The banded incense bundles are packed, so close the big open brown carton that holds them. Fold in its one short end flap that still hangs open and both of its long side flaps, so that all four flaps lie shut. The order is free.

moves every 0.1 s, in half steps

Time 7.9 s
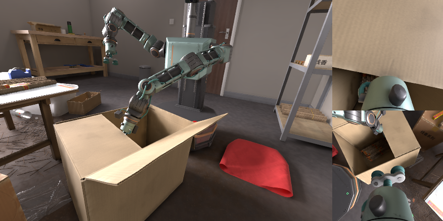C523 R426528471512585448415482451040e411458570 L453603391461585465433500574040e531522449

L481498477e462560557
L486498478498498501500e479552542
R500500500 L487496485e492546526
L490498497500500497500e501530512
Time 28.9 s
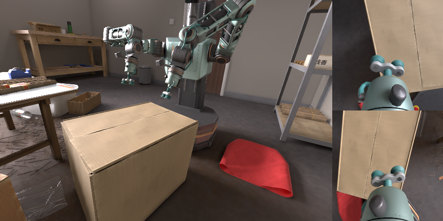C523 R452551452490591459408507539040e413492524 L501554408469591472468518593040e574458441

hold
hold
hold
hold
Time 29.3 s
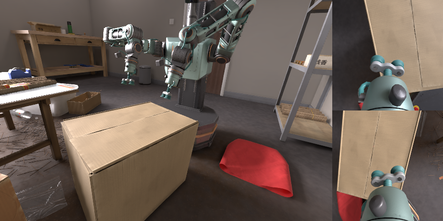C523 R452551452490591459408507539040e413492524 L501554408469591472468518593040e574458441

done
